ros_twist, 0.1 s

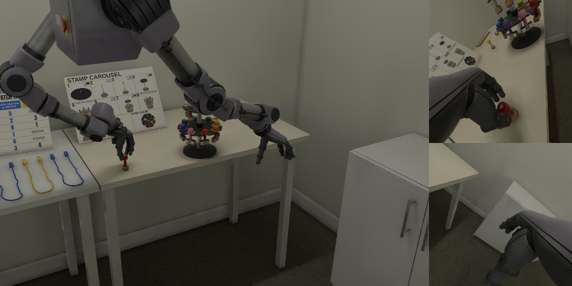R 604 16 890, 0 0 -100, 100 0 0, 96, tips 15 -12 123, 26 105 124, 5 106 125, -16 106 122, -40 102 103. L 153 346 867, 0 0 -100, -77 -64 0, 34, tips 15 -22 125, 23 -72 125, 5 -71 126, -11 -40 66, -27 -38 59. Base. Camera -311 -1171 1608, 45 80 -41, 87 -49 1

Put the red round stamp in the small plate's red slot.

right_twist: {linear: {x: 0.000, y: 0.000, z: 0.000}, angular: {x: 0.00, y: 0.00, z: 0.00}}
right_gripper: {position: 0.096}
right_thumb: {thumb_x: 0.000, thumb_y: 0.000, thumb_z: 0.000}
right_index: {index_x: 0.000, index_y: 0.000, index_z: 0.000}
right_middle: {middle_x: 0.000, middle_y: 0.000, middle_z: 0.000}
right_ring: {ring_x: 0.000, ring_y: 0.000, ring_z: 0.000}
right_little: {little_x: 0.000, little_y: 0.000, little_z: 0.000}
left_twist: {linear: {x: 0.000, y: 0.000, z: 0.000}, angular: {x: 0.00, y: 0.00, z: 0.00}}
left_gripper: {position: 0.034}
left_thumb: {thumb_x: 0.000, thumb_y: 0.000, thumb_z: 0.000}
left_index: {index_x: 0.000, index_y: 0.000, index_z: 0.000}
left_middle: {middle_x: 0.000, middle_y: 0.000, middle_z: 0.000}
left_ring: {ring_x: 0.000, ring_y: 0.000, ring_z: 0.000}
left_little: {little_x: 0.000, little_y: 0.000, little_z: 0.000}
cmd_vel: {linear: {x: 0.000, y: 0.000}, angular: {z: 0.00}}
